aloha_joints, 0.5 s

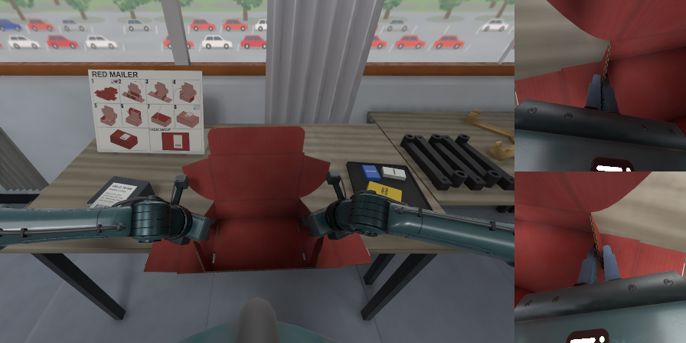R joints 59 51 -85 117 36 -54 52, 477 -137 49, 54 28 -79, 44 -90 -2, 12. L joints 72 50 -102 119 31 -54 69, 467 134 46, 56 -23 -80, -37 -93 1, 2. Torso joints 319. Base. Head 0 41. Camera 113 0 534, 75 0 -66, 0 -100 0
[1.262, 0.865, -1.784, 2.074, 0.548, -0.945, 1.199, 0.02, 1.025, 0.895, -1.480, 2.037, 0.623, -0.950, 0.901, 0.11, 0.319, 0.000, 0.000, 0.000, 0.001, 0.721]

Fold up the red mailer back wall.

[1.263, 0.864, -1.787, 2.071, 0.557, -0.944, 1.195, 0.00, 1.052, 0.951, -1.456, 2.105, 0.719, -0.980, 0.904, 0.56, 0.319, 0.000, 0.000, 0.000, -0.002, 0.721]
